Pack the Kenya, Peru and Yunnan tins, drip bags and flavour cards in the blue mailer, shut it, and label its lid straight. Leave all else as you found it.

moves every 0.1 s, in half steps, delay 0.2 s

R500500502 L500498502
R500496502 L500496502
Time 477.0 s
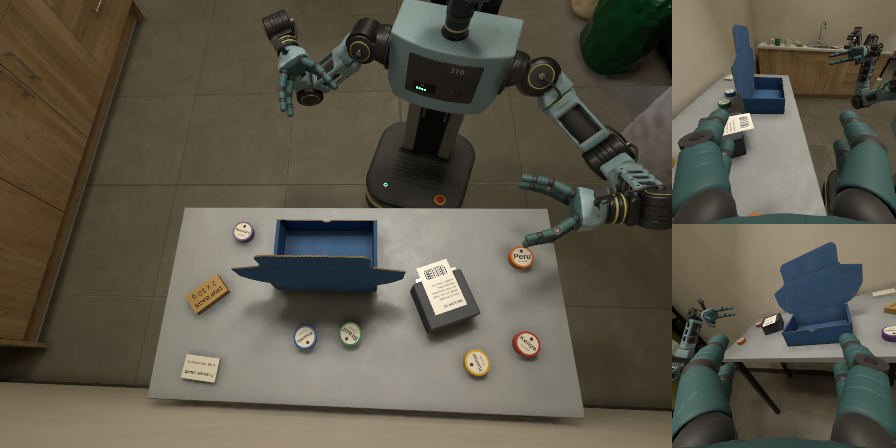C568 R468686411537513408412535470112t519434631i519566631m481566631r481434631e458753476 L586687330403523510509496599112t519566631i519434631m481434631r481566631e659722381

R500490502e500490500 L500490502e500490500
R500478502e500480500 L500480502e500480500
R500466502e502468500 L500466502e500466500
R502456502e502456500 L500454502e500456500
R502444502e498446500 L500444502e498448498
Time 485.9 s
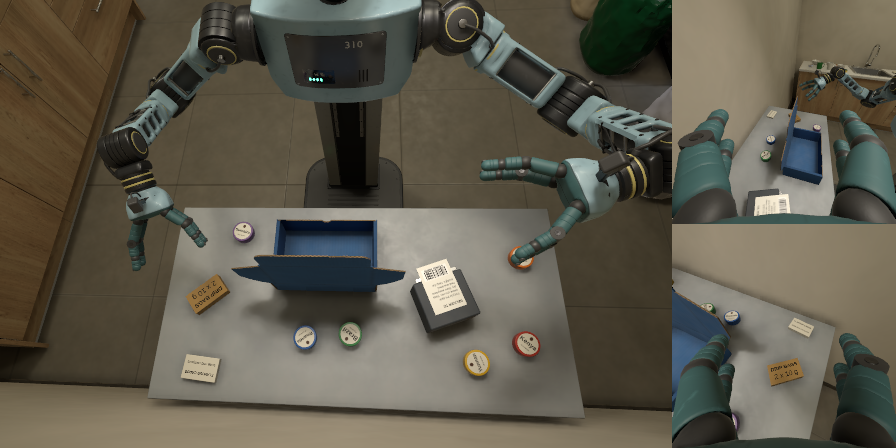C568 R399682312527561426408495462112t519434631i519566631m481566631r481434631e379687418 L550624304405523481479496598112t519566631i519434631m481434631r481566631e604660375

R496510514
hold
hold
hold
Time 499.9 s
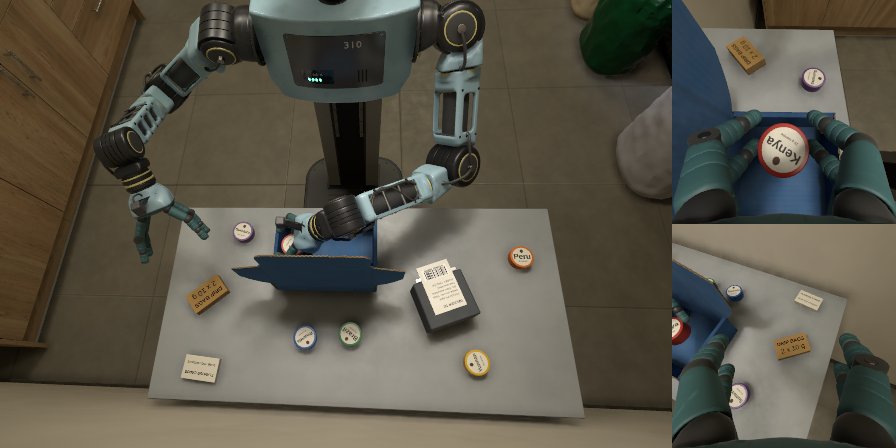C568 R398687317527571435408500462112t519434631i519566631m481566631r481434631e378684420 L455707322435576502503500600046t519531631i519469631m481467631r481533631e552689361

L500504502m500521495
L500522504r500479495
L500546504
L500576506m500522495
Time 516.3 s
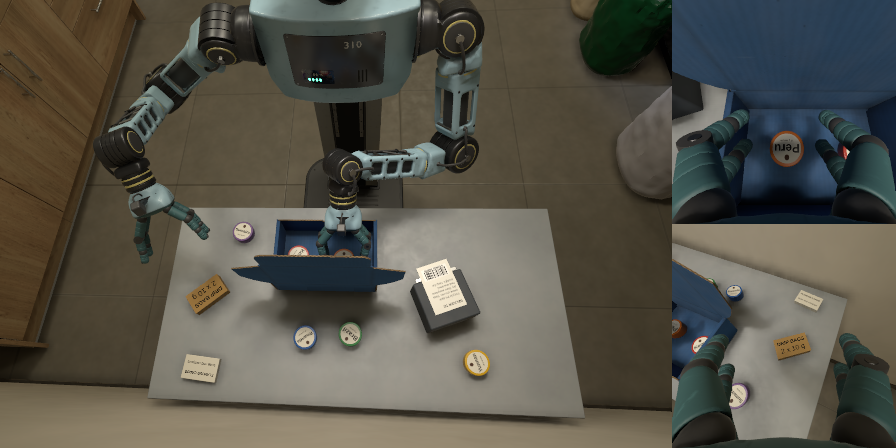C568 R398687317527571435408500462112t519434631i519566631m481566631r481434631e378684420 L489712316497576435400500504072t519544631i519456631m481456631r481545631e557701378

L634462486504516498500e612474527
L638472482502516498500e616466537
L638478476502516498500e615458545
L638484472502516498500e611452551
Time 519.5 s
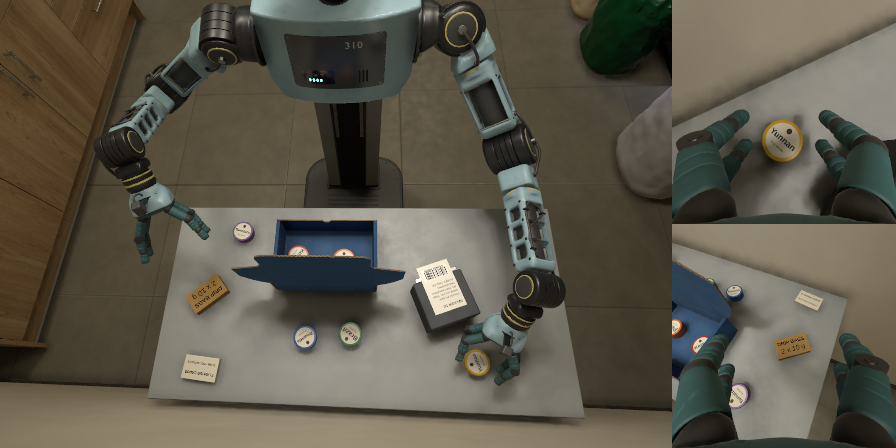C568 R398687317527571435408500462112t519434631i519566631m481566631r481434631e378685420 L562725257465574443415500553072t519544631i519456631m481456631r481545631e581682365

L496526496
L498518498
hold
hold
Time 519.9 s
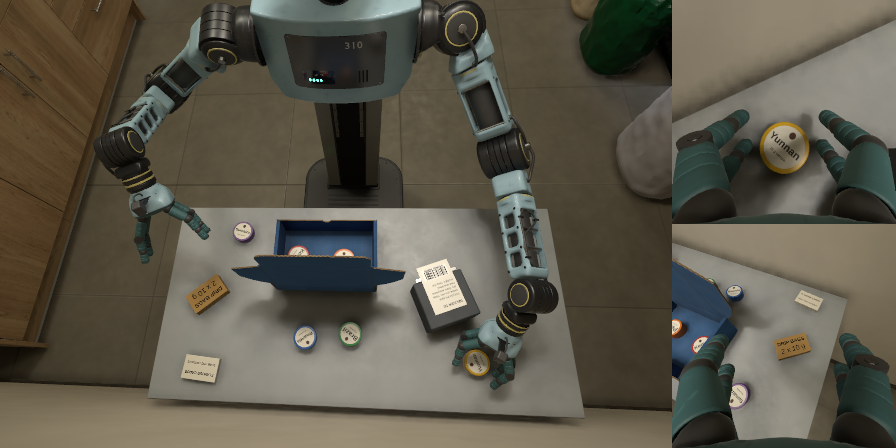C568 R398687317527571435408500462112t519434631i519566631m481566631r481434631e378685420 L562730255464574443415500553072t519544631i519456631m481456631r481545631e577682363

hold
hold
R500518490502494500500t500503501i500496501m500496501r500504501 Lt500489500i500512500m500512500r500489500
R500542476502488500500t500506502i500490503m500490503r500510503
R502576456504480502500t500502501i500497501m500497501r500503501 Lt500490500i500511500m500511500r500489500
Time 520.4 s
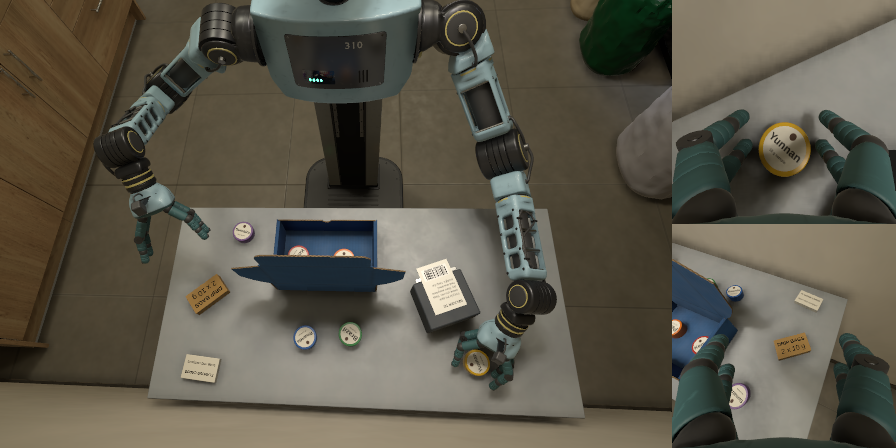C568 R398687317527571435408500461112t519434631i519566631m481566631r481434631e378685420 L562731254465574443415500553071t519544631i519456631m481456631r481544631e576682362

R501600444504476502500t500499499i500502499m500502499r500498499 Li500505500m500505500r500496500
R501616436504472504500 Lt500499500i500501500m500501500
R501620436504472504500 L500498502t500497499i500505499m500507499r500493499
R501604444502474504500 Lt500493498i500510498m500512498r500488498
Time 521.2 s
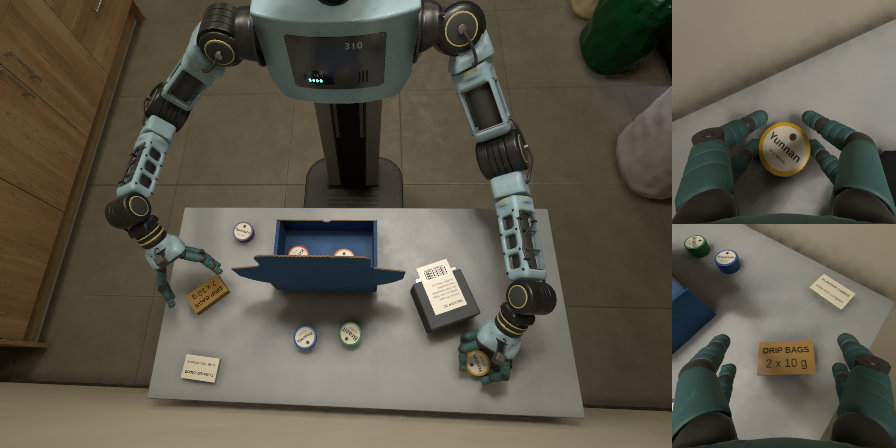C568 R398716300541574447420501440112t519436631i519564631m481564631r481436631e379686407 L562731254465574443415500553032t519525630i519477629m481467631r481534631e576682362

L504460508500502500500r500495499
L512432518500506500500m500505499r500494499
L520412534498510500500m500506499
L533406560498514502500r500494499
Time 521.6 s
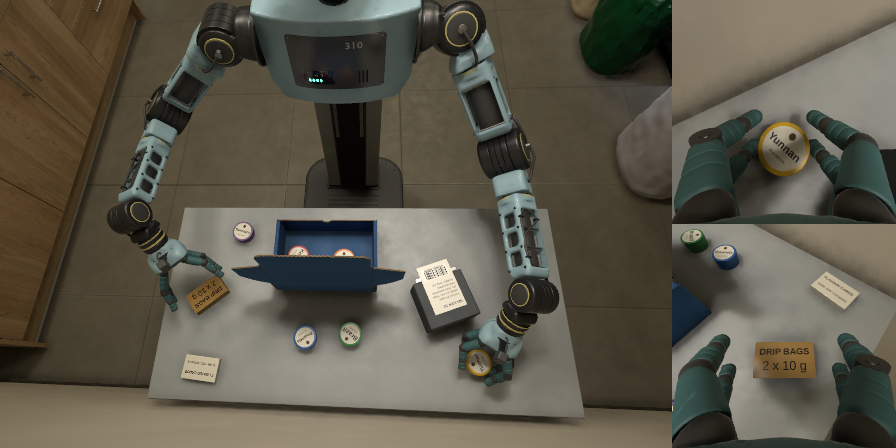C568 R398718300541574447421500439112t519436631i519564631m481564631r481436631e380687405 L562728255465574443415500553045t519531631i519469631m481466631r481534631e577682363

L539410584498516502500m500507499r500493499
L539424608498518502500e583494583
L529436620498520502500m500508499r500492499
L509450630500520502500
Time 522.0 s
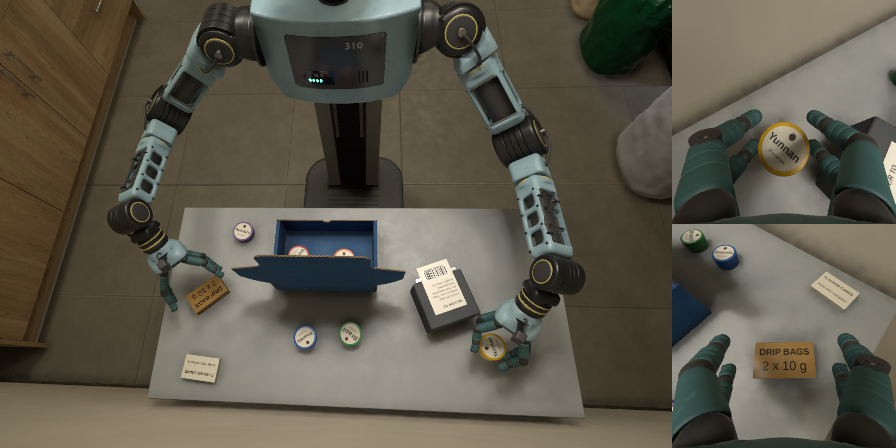C568 R399718300541574447421500439112t519436631i519564631m481564631r481436631e380687405 L567713264460573445419501559046t519531631i519469631m481466631r481533631e587681369

L487460632500522502500m500509499
L463470628500522502500r500491499
L441478623500522502500m500510499
L419484613500522502500r500490499
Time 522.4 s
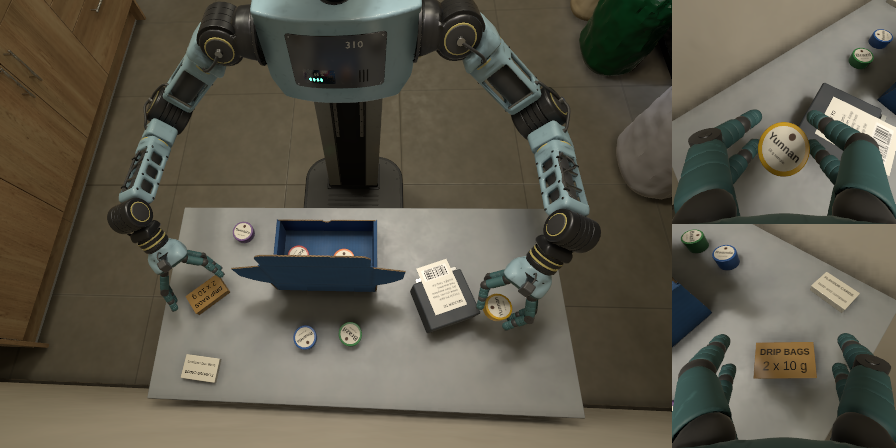C568 R399718300541574447421500439112t519436631i519564631m481564631r481436631e380687405 L568705285455572448425501567046t519531631i519469631m481466631r481533631e599680386

L403490601502524502500m500511499
L391494587502524502500r500489499
L383496575502526500500
L375498563502526500500m500512498
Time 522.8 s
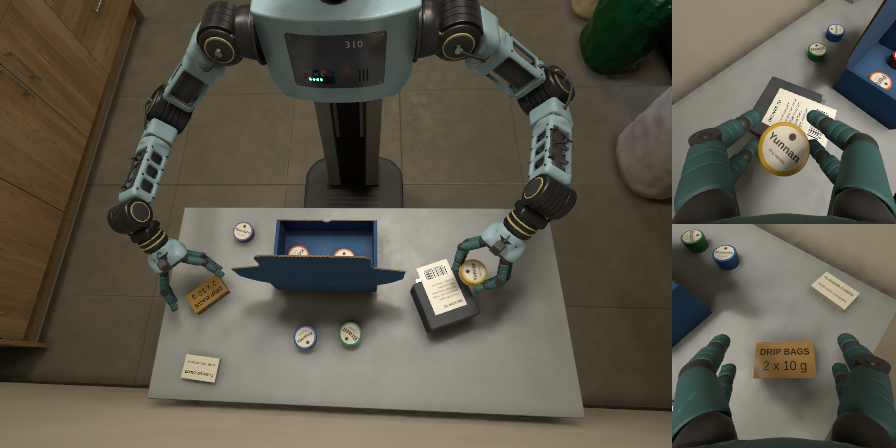C568 R399718300541574447421500439112t519436631i519564631m481564631r481436631e380687405 L555702303448572454434501575046t519531631i519469631m481467631r481533631e604679399

L371498555500526500500r500488498
L367500545500528500500
L364500540500528500500m500513498r500487498
L364502534502530500500
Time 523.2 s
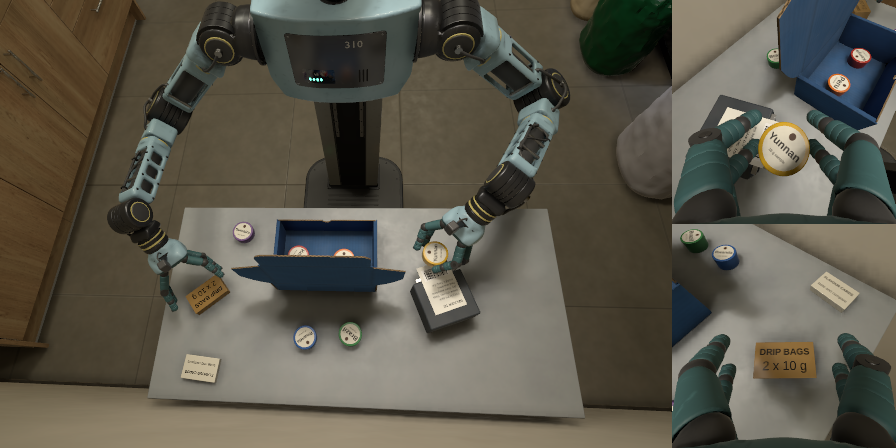C568 R399718300541574447421500439112t519436631i519564631m481564631r481436631e380687405 L535702313443573462445501584046t519531631i519469631m481467631r481533632e603681399

L362502530502530500500r500487497
L360502524502530500500m500514497r500486497
L360504520500530500500
L360504516500532498500m500515497r500486497
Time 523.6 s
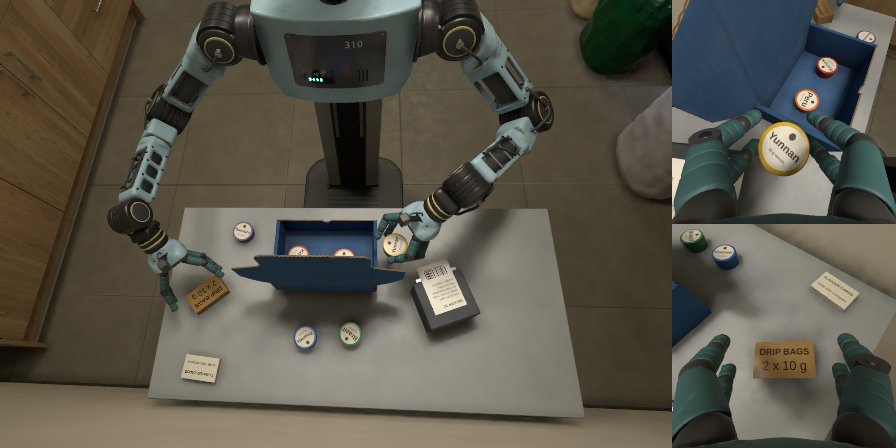C568 R399718300541574447421500439112t519436631i519564631m481564631r481436631e380687405 L513703318438574472459500591046t519531631i519469631m481467631r481533631e595687390

L360506514500532498500
L360508510500532498500r500485497
L364510506500530498500m500516497
L386512503500526498500
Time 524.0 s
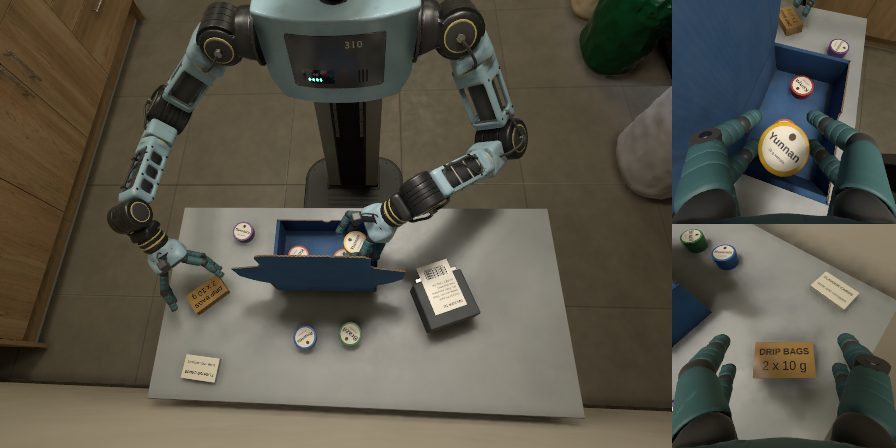C568 R398718300541574447421500439112t519436631i519564631m481564631r481436631e380687405 L490704321435575484476500597046t519531631i519469631m481467631r481533631e581692378

L414512503500520498500r500484497
L450508503m500517497
Lm500517496
Lr500483496
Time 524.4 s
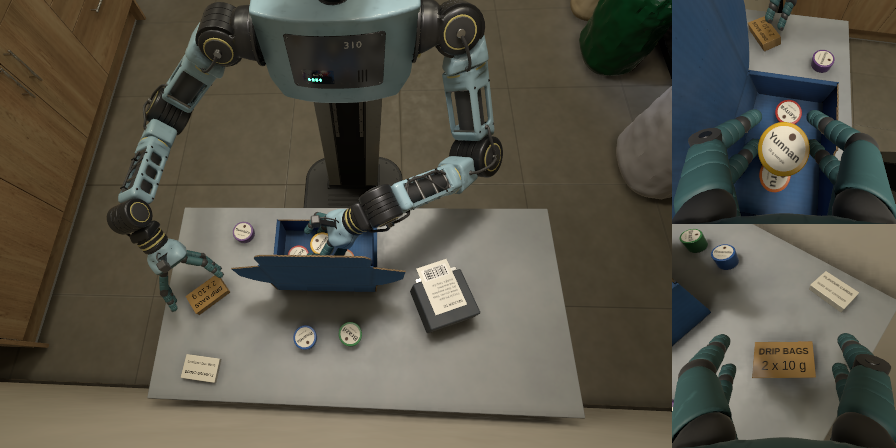C568 R398718300541574447421500439112t519436631i519564631m481564631r481436631e380687405 L472706321435576493489500599046t519531631i519469631m481467631r481533631e566692368

Lm500518496
hold
Lm500518496r500482496
R504504500 L500512502
R508518496 L500534502500502500500m500519496
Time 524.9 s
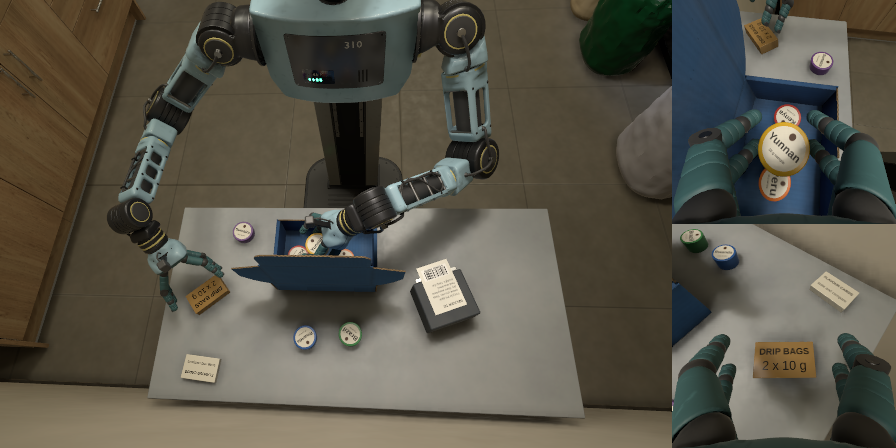C568 R398718300541574447421500439112t519436631i519564631m481564631r481436631e380687405 L470707321435576494491500600046t519531631i519469631m481467631r481533631e564692367

R512532492 L500562502r500481496
R514544488 L500588502
R514546488 L500598502m500520495
R514544490 L502594504r500480496
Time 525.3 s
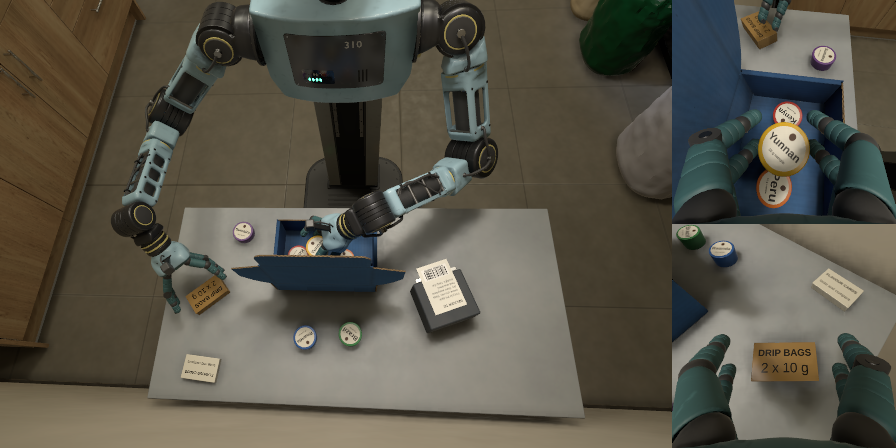C568 R399722299541574447421500439112t519436631i519564631m481564631r481436631e381687404 L470713321435576494491500600046t519531631i519469631m481467631r481533631e564693368

R510536492 L502576504
R508530494 L502554504
R506520496 L502532502m500521495r500479496
L502514502
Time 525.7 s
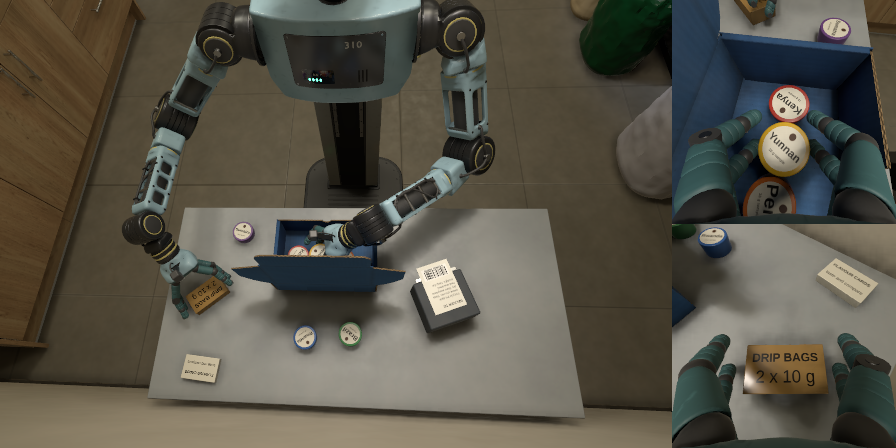C568 R401729297541574447421501439112t519436631i519564631m481564631r481436631e384690402 L470728321435576495492500600046t519531631i519469631m481467631r481533631e564697373

Lr500479495
R502500502 Lr500478495
Lm500522495
hold
Lr500477495
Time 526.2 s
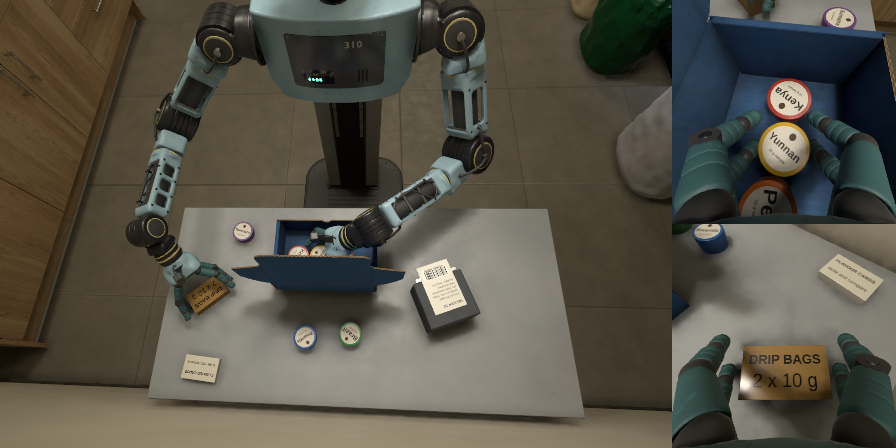C568 R401731296541574447421500439112t519436631i519564631m481564631r481436631e385691402 L470731321435576494491500600046t519531631i519469631m481467631r481533631e563697374

hold
Lm500523494r500477494
R504498502
Lr500476494
hold
R502498502 Lm500524494
hold
Lr500475494
Rt500506500i500494500m500494500r500506500 Lt500506500i500493500m500518496r500481496
Rt500512500i500488500m500488500r500512500 Lt500513500i500486500m500510498r500490498
Rt500512500i500489500m500489500r500511500 Lt500512500m500508499r500492499
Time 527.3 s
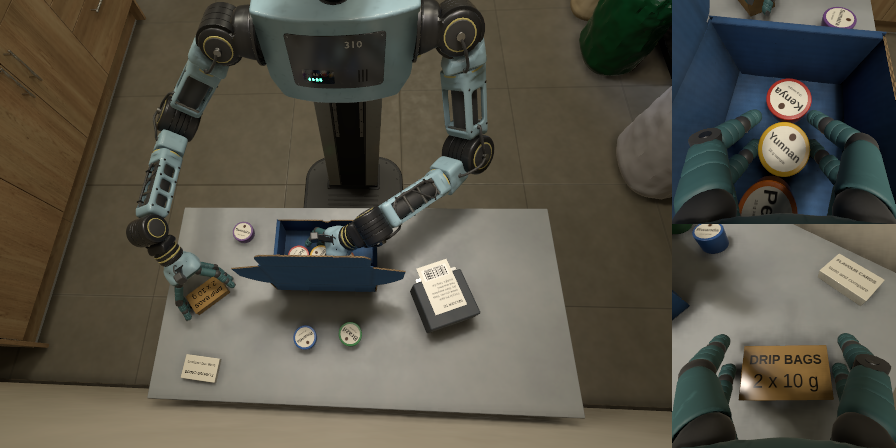C568 R402731296541574447421500439112t519436631i519564631m481564631r481436631e385691402 L470731321435576494491500600046t519531631i519469631m481467631r481533631e563697374

Rt500501500i500498500m500498500r500502500 Lm500506499r500494499
Rt500503501i500494501m500493501r500507501 Lm500504499r500496499
Rt500506501i500489502m500488502r500512502 Lm500502500r500498500
Rt500508501i500488502m500487502r500513502 Lm500499500r500500499
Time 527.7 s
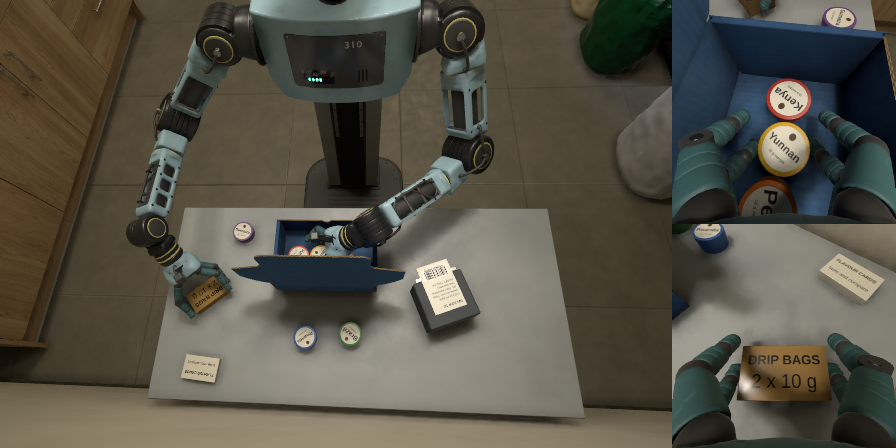C568 R402731296541574447421500439092t519446631i519554632m481556631r481444631e385691402 L470731321435576494491500600071t519544631i519456631m481466631r481533631e563697374

Lm500498500r500502500
Lm500496500r500503500
Ri500498500r500512502 Lm500494500r500505500
Lm500492500r500508500
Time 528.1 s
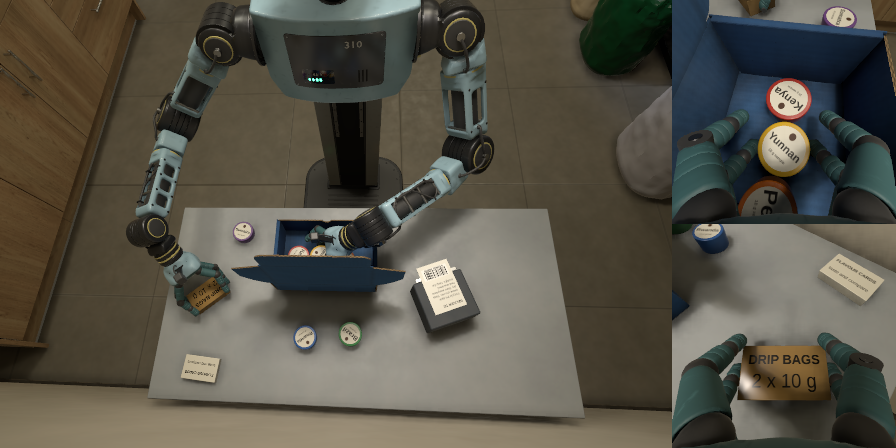C568 R402731296541574447421500439073t519454633i519543634m481553632r481447632e385691402 L470731321435576494491500600072t519544631i519456631m481465631r481535631e563697374

Lr500507500
Lr500505500
Lm500498500r500503500
hold
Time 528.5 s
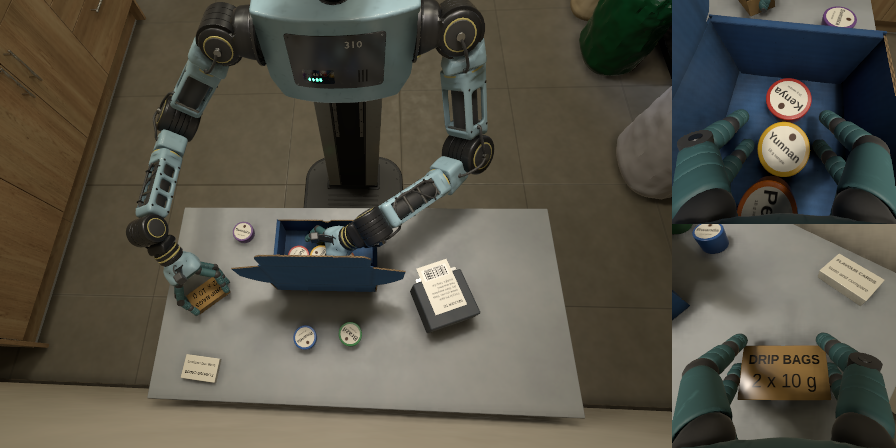C568 R402731296541574447421500439072t519454633i519542634m481553632r481447632e385691402 L470731321435576494491500600072t519544631i519456631m481457631r481542631e563697374

Lm500499500
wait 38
L502496500
L502478500
L502454502
L502426502
R502494502 L504404504
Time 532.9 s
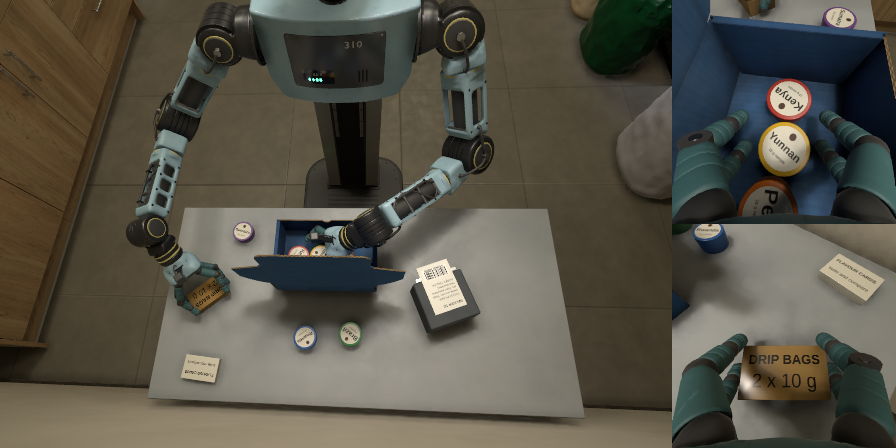C568 R402731296541574447421501439072t519454633i519542634m481553632r481447632e385691402 L470730321435576494491500600072t519544631i519456631m481456631r481544631e563697374

R502478502500502502500 L512390506500498500500
R502458506500504502500 L528384510500496500500
R506430524504516504500 L554388515500496500500
R519412546506528504500 L578396519500494500500
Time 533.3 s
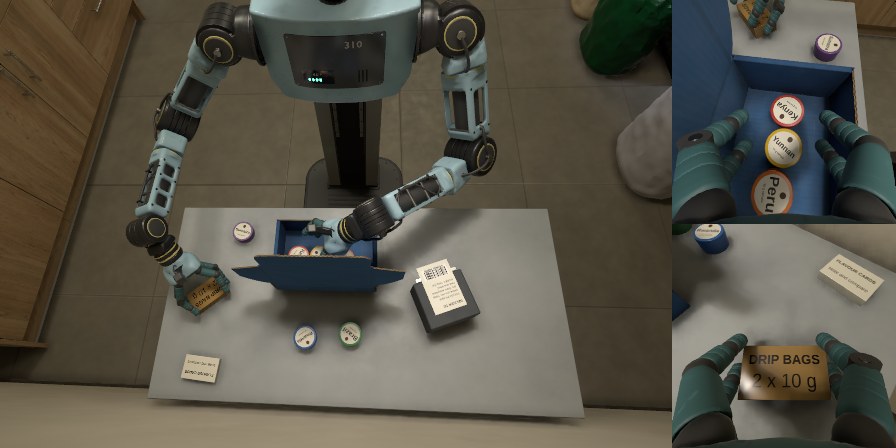C568 R402730296541574447421500439072t519454633i519542634m481554632r481447632e385690402 L470716321435576494491500600073t519544631i519456631m481456631r481544631e564695370

R549410561508536506500 L598406521500494498500
R583420567508540504500 L610414517502492498500
R611434565508542504500 L618424505502490496500
R627444557508542502500 L622432495502488496500
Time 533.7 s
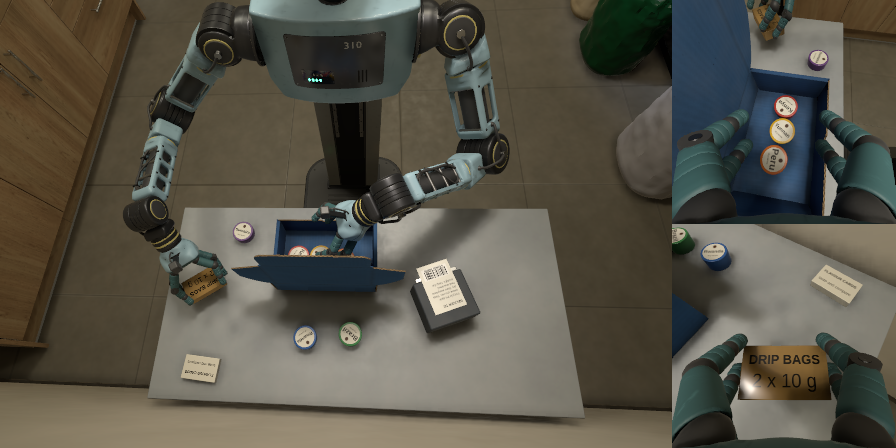C568 R404718301532577445414500449072t519454633i519542634m481554632r481447632e381688408 L480699324435576491487500599073t519544631i519455631m481456631r481544631e571691369

R635454550504540502500 L626440483502488494500
R639458544502538500500 L626446471502490494500
R640464540500534500500 L626454457502490494500
R642468536498532498500 L621462445502492496500
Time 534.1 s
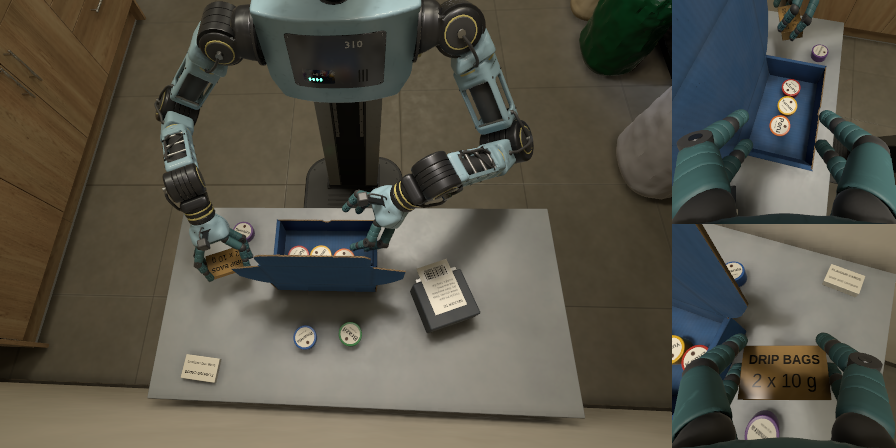C568 R422709311517580442404500471072t519454633i519542634m481554632r481447632e384691409 L500687323438577488481500598073t519544631i519455631m481456631r481544631e583686372

R642474532494530498500 L617472431502492496500
R644480528492528498500 L611478419500494496500
R644490522490526498500e611530439 L601486407500494496500
R638500516490522498500e607520447 L593494399
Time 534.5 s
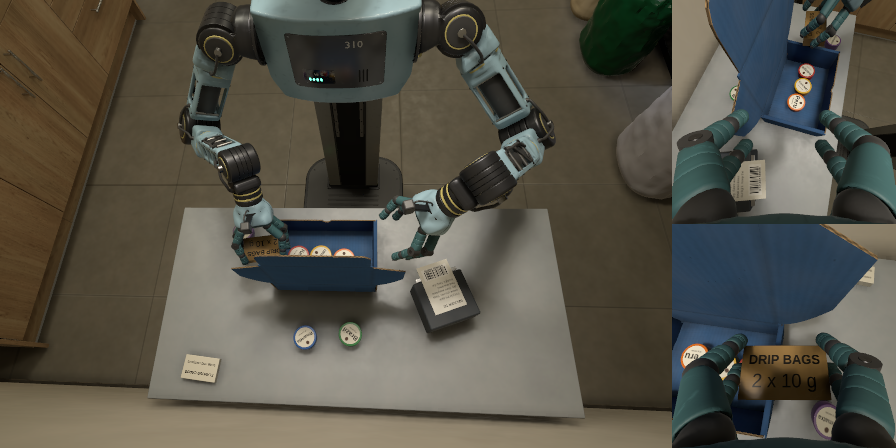C568 R445704317506579439400499490072t519454633i519542634m481554632r481447632e398699399 L520680315440579486476499597073t519544631i519455631m481456631r481544631e591680373

R610516509490512500500 L581502391500496496500
R578526501492504500500 L569508389
R540524498 L549512405498496496500
L531512426
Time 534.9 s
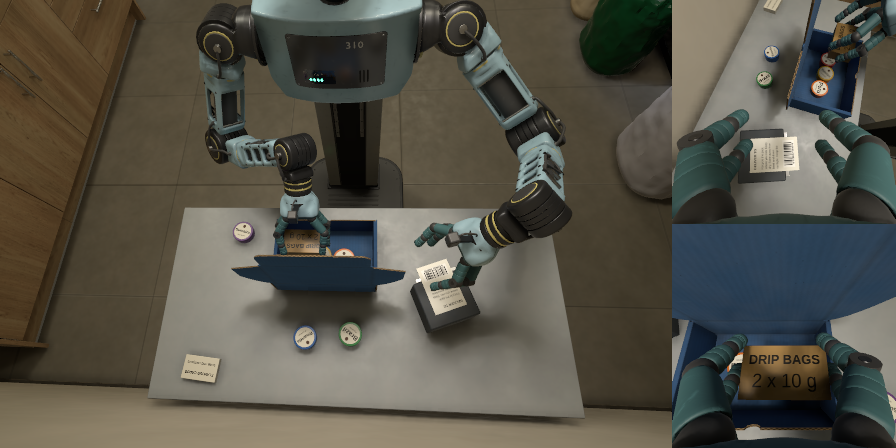C568 R468704319497576435400499504072t519454633i519542634m481554632r481447632e415703390 L536679298442580485474499597073t519544631i519455631m481456631r481544631e591674368

R502504502 L516508456
hold
hold
hold
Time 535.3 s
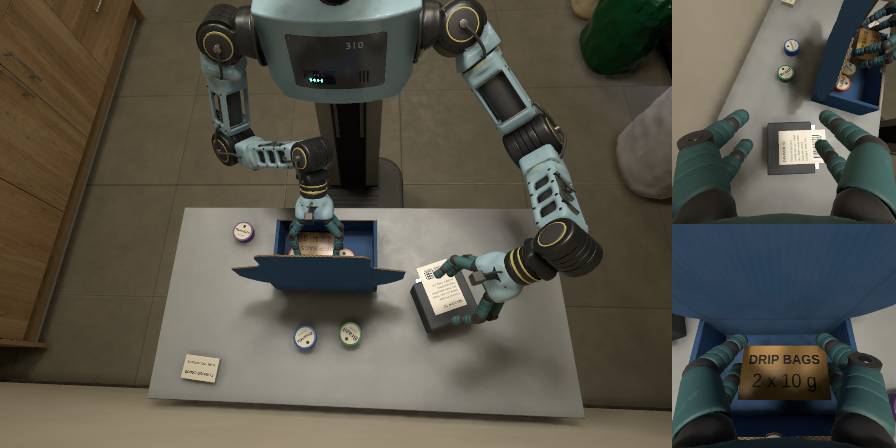C568 R473707319497575433400499504072t519454633i519542634m481554632r481447632e418704390 L543681285442580485473499596073t519544631i519455631m481456631r481544631e587670361

hold
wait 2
R496500502
L496498502
R496500502
